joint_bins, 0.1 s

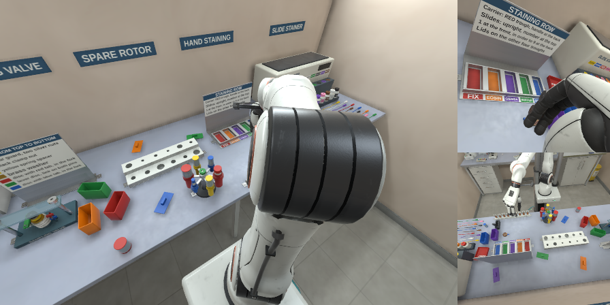R joints 41 -4 117 -2 36 -20, 489 -326 197, 0 0 -100, 82 -57 0, 40, tips 21 36 177, 34 97 178, 9 97 178, -14 57 94, -30 56 85. Torso joints 433. Base. Head -32 45. Camera 10 113 702, 60 -37 -70, -52 -85 0

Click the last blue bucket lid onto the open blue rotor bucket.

138 138 118 143 133 101 76 128 128 128 128 128 128 128 128 128 128 128 128 128 128 128 128 128 128 128 128 128
